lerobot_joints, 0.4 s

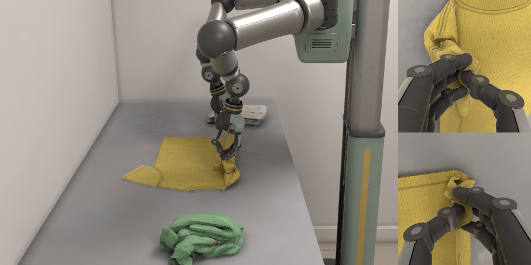R joints 86 27 -124 107 -61 4 -17, 351 -149 55, -31 -2 -95, -95 -7 31, 0, tips 0 -8 145, 23 -4 144, 0 9 149, -23 -1 144. L joints 84 43 -122 133 -65 -38 -3, 351 195 88, 19 1 -98, 98 5 19, 0, tips 0 4 144, 23 -1 144, 0 -12 148, -23 -2 144. Torso joints 836. Base. Camera 200 1886 763, 13 -93 -33, -99 -13 -3
{"right_j1.pos": 86.5, "right_j2.pos": 26.7, "right_j3.pos": -124.3, "right_j4.pos": 106.8, "right_j5.pos": -61.1, "right_j6.pos": 4.3, "right_j7.pos": -16.5, "right_grip.pos": 0, "right_thumb_x.pos": 0.0, "right_thumb_y.pos": -8.1, "right_thumb_z.pos": 145.2, "right_index_x.pos": 23.0, "right_index_y.pos": -4.1, "right_index_z.pos": 143.8, "right_middle_x.pos": 0.0, "right_middle_y.pos": 9.3, "right_middle_z.pos": 149.4, "right_ring_x.pos": -23.0, "right_ring_y.pos": -1.1, "right_ring_z.pos": 144.0, "left_j1.pos": 84.3, "left_j2.pos": 43.0, "left_j3.pos": -121.6, "left_j4.pos": 132.7, "left_j5.pos": -64.5, "left_j6.pos": -37.6, "left_j7.pos": -2.5, "left_grip.pos": 0, "left_thumb_x.pos": 0.0, "left_thumb_y.pos": 4.4, "left_thumb_z.pos": 143.7, "left_index_x.pos": 23.0, "left_index_y.pos": -0.7, "left_index_z.pos": 144.4, "left_middle_x.pos": 0.0, "left_middle_y.pos": -12.2, "left_middle_z.pos": 148.4, "left_ring_x.pos": -23.0, "left_ring_y.pos": -1.6, "left_ring_z.pos": 144.4, "t1.pos": 835.9, "forward.pos": 0.0, "left.pos": 0.0, "turn_left.pos": 0.0}

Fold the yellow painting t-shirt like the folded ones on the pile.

{"right_j1.pos": 85.4, "right_j2.pos": 23.7, "right_j3.pos": -124.3, "right_j4.pos": 98.1, "right_j5.pos": -62.9, "right_j6.pos": 12.7, "right_j7.pos": -21.0, "right_grip.pos": 0, "right_thumb_x.pos": 0.0, "right_thumb_y.pos": 4.3, "right_thumb_z.pos": 139.4, "right_index_x.pos": 23.0, "right_index_y.pos": -4.5, "right_index_z.pos": 143.6, "right_middle_x.pos": 0.0, "right_middle_y.pos": -5.3, "right_middle_z.pos": 143.9, "right_ring_x.pos": -23.0, "right_ring_y.pos": -1.5, "right_ring_z.pos": 143.4, "left_j1.pos": 82.8, "left_j2.pos": 42.2, "left_j3.pos": -121.5, "left_j4.pos": 129.6, "left_j5.pos": -62.6, "left_j6.pos": -41.4, "left_j7.pos": -4.7, "left_grip.pos": 0, "left_thumb_x.pos": 0.0, "left_thumb_y.pos": -4.3, "left_thumb_z.pos": 139.5, "left_index_x.pos": 23.0, "left_index_y.pos": -0.5, "left_index_z.pos": 144.4, "left_middle_x.pos": 0.0, "left_middle_y.pos": -0.1, "left_middle_z.pos": 144.1, "left_ring_x.pos": -23.0, "left_ring_y.pos": -1.3, "left_ring_z.pos": 143.7, "t1.pos": 835.9, "forward.pos": 0.2, "left.pos": 0.0, "turn_left.pos": 0.0}
